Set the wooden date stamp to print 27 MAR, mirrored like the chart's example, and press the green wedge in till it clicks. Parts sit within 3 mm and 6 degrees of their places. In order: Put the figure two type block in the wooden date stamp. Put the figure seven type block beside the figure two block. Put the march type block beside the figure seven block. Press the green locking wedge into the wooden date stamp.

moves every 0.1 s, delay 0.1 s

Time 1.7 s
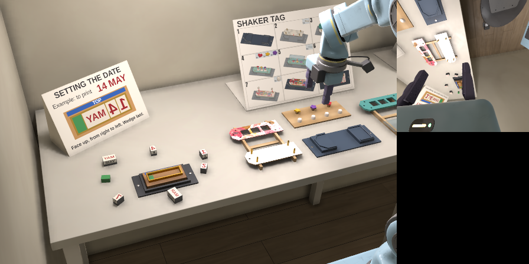C537 R577658492500600501533501406072e588569420

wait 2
R499500500 B500500499
R498500499500499500500 B501500497
R497500499 B501500495
R496500498500499500500 B501500493
R496500498500498500500 B501500492
R496500498500498500500 B501500491
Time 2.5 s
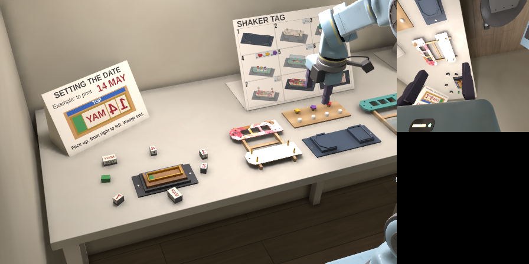C537 R577658492500600501533501406072e588569420

R494500497500498500500 B502500490
R494500497500498500500 B502500488
R493500497500497500500 B502500487
R493500497500497500500 B502500485
R492500496500497500500 B503500484
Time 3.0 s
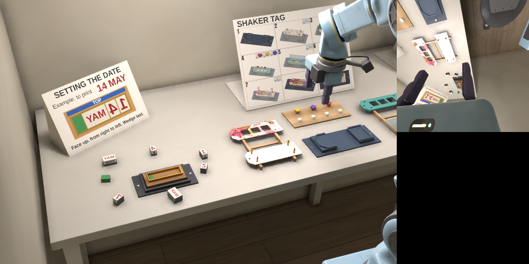C537 R577658492500600501533501406072e587569420

R491500495500497500500 B503500483
R491500496500496500500 B503501483
R491500496500496500500 B503501482
R490500495500496500500 B503500480
R489500496500496500500 B503500479
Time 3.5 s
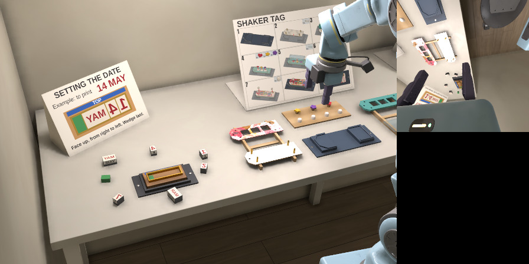C537 R577658492500600501533501406072e587568420

R489500495500495500500 B504500478
R488500494500495500500 B504501478
R488500495500495500500 B504501477
R489499494500495500500 B504500477
R487501496500495500500 B504501476
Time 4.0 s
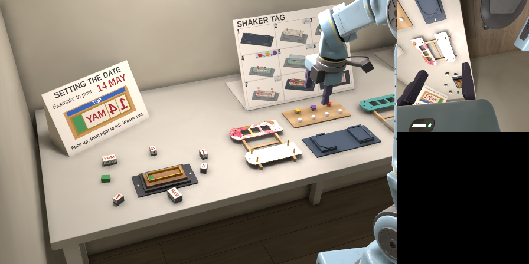C537 R577658492500600501534501406072e586568420

R487500495500496500500 B504501476
R488499495500496500500 B504501475
R487500496500495500500 B504501475
R487500494500495500500 B504501476
R487501495500495500500 B504501476
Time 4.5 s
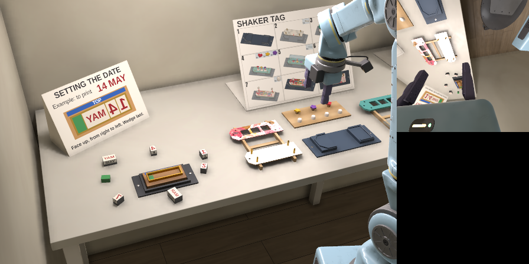C537 R576658492500600501534501406072e585568420

R488500494500495500500 B504501476
R487500495500495501500 B504502475
R487500495500495501500 B503502476
R488500496500495500500 B503501477
R489500496500495500500 B504501478
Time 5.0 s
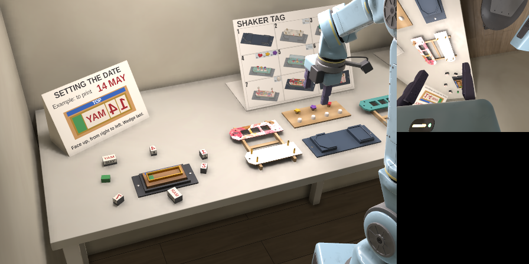C537 R576658491500600501534501406072e585567420

R488500496500495500500 B504501478
R488500496500496500500 B503502478
R489500497500496500500 B503502479
R490499495500496500500 B503501480
R489500497500496500500 B503501481
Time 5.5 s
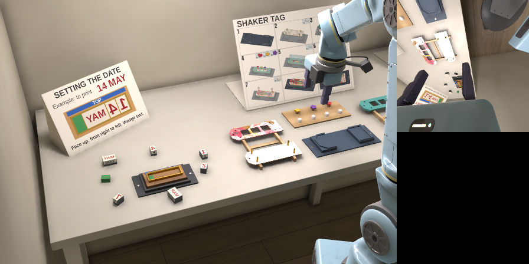C537 R576658492500600501534501406072e584567420

R491500497500497500500 B503501482
R491500497500497500500 B502502483
R492500497500497500500 B502502484
R493500497500497500500 B502501485
R492501499499497500500 B502501487
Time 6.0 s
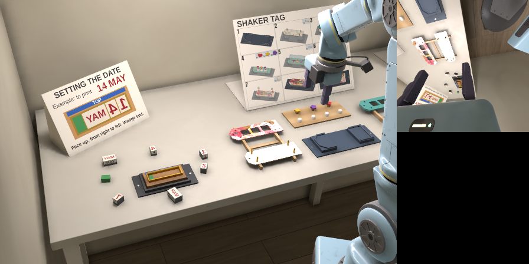C537 R576658491500600501534501406072e584567420

R494500498500497500500 B502501489
R494500498500498500500 B502501490
R494500498500499500500 B501500491
R495500499500499500500 B500500492
R496500499500498500500 B500500493
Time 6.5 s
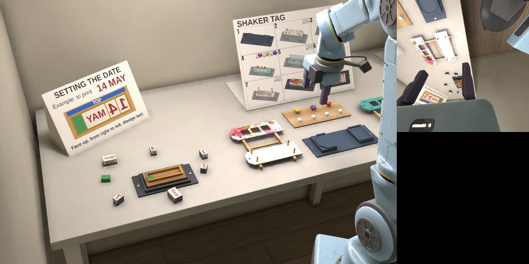C537 R576658492500600501534501406072e583567421

R497500498 B500500495
R497500500 B500500497
hold
hold
hold
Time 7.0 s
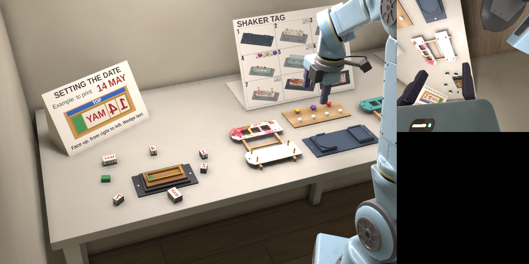C537 R576658492500600501534501406072e584567421

hold
R499500500
R493501500500503500500
R485503501500506500500
R471506502500512500500
R457508502500518500500
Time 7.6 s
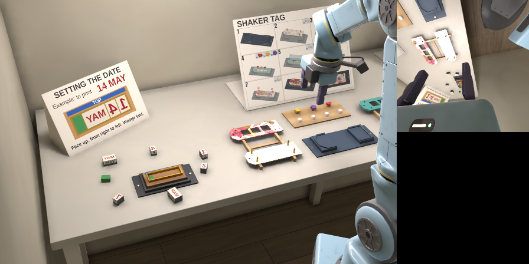C537 R573658492500600501530501405072e583567422

R444511503500523500500
R435512504500526500500
R431513504499528500500
R432513504500529500500
R432513505500529500500
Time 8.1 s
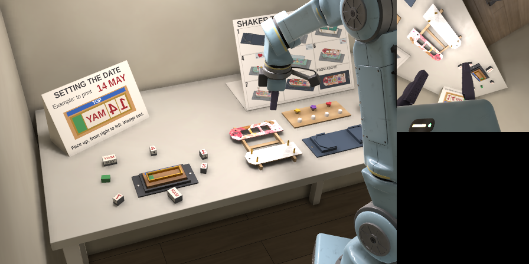C537 R542664494500600500487500401072e569571429

R433512505500528500500
R441511504500525500500
R451510504500521500500
R466507503500515500500
R480504502500508500500
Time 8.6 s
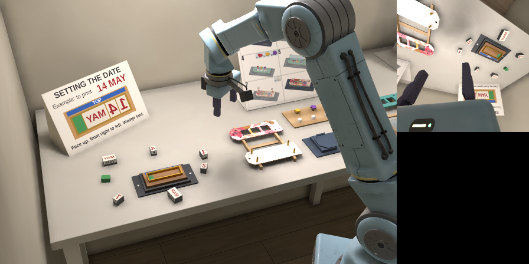C537 R509670497500600500442500419072e548582436

R491501501500504501500
hold
R500500500
hold
hold
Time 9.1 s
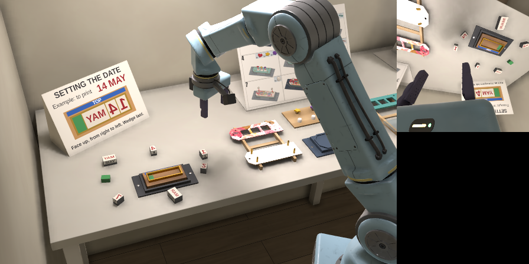C537 R503671497500600500435500424072e544584437

hold
hold
R500506499500497500468
R499514498500494500500
R499527496500490500500
R498539495500485500500
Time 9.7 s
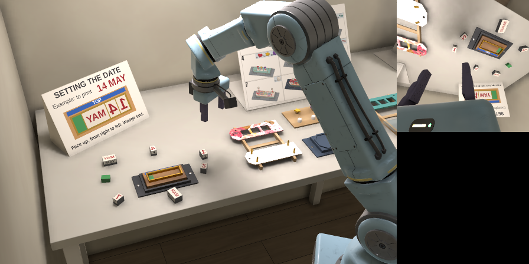C537 R503676497500600500441500420060e544585437

R497550493500481500500
R497557492500478500500
R498553492500479501500
R498545494500483501500
R499530497501488500500
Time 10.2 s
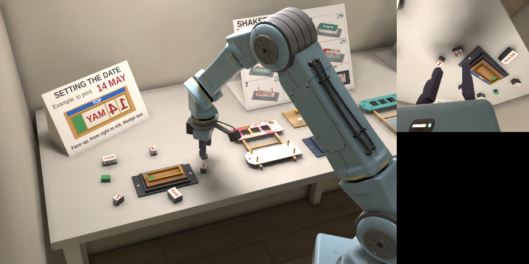C537 R502701493500600499470499405040e538594446

R499519497501493500500
R500509498500497500500
hold
hold
hold
hold
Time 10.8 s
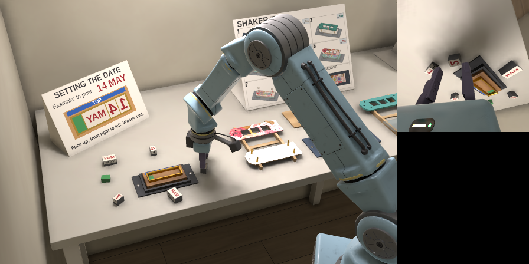C537 R501710492500600500482500402040e535598450

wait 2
R500503501500500500495
R501507502
R501511501
R500512500
R500509500
R500505501
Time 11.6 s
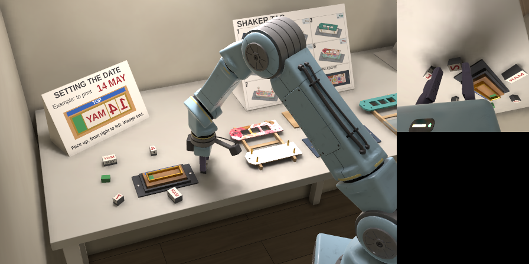C537 R502714492500600500482500402040e534601451

R500503501500500500480
R500501501
R500500501
hold
hold
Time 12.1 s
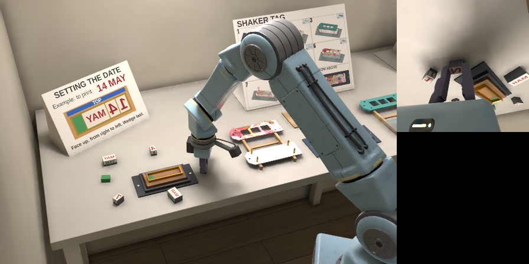C537 R502716493500600500482500402023e534602452

hold
R501495500500500500490
R500489500500501500500
R499482500500504500500
R497478499500508500500
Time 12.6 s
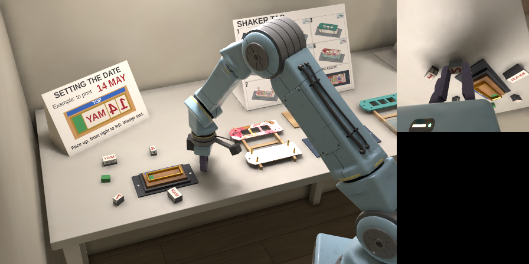C537 R502713493500600500481500402023e534600451

R494482499500517500500
R490490499500528500500
R486497498500539499500
R484500498500547499500
R484501499500550500500
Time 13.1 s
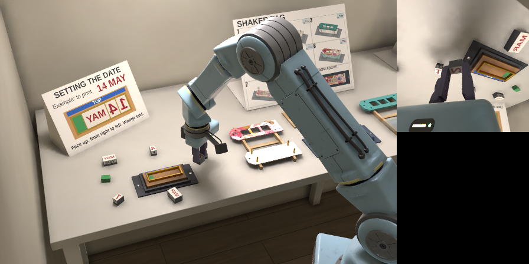C537 R497706492500600500436500424023e531598445

R484500501500551500500
R485500501500551499500
R486501500500552499500
R487501500500552499500e477516481
R488500501500552499500e477517481
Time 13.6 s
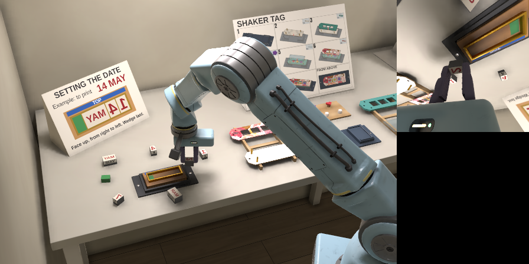C537 R488706492500600500401500510023e519604436

R489500501500552500500
R491501500500550500500
R492501500500545499500
R493502499500538499500
R496503499501527500500
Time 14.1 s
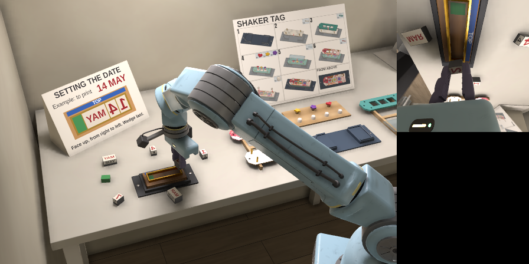C537 R483706492500600500447501585023e509613427

R498504499501516500500
R500503500500507500500
hold
R500499500
R500499500500500500500
